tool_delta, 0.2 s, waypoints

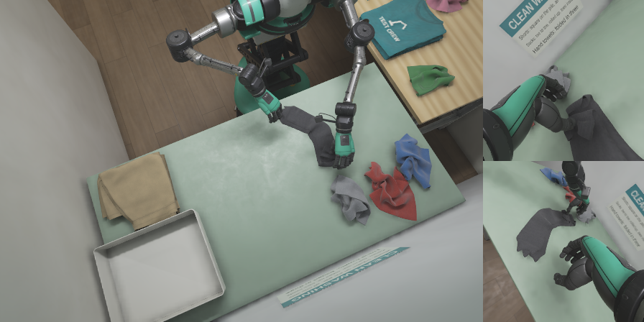R 99 1099 546, 0 100 1, 80 0 -60, 37, tips 15 22 124, 21 73 125, 4 74 125, -12 74 122, -28 77 109. L 365 1159 351, 0 97 -24, -5 24 97, 53, tips 15 -8 124, 21 -77 125, 4 -76 125, -12 -77 122, -28 -79 110. Base. Camera 1206, -2 96 29, 100 2 0

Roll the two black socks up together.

R530521507500500506495t500501500i500498500m500498500r500497500l500498500 L490504462500500501494t500493500i500500499m500500500r500500500l500500500 B500500500
